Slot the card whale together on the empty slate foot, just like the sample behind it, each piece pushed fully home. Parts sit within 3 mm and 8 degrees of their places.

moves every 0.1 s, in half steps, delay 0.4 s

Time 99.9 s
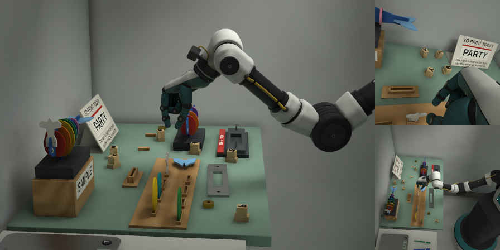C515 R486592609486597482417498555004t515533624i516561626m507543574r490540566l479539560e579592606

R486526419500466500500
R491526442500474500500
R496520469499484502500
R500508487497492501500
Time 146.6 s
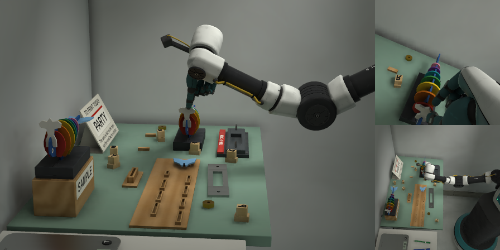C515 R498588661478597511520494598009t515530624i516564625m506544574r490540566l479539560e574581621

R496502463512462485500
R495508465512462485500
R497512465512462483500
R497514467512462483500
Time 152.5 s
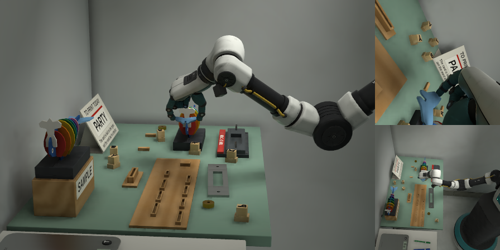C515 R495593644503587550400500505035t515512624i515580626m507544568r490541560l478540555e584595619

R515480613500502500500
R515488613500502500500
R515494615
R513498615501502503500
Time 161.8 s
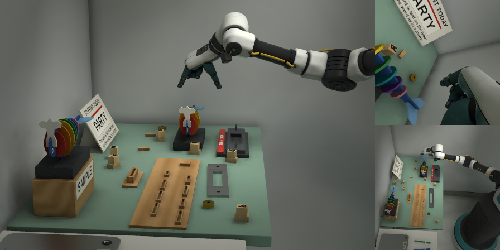C515 R505588707505588547401500511071t515488623i515605624m507544575r490540566l479539560e602569669

hold
hold
hold
hold
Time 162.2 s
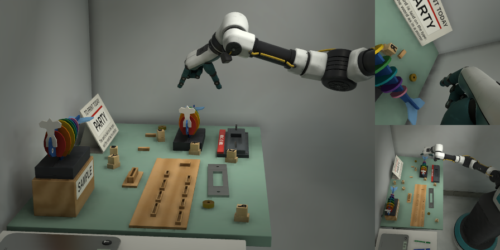C515 R505588707505588547401500511071t515488623i515605624m507544575r490540566l479539560e601569669

done
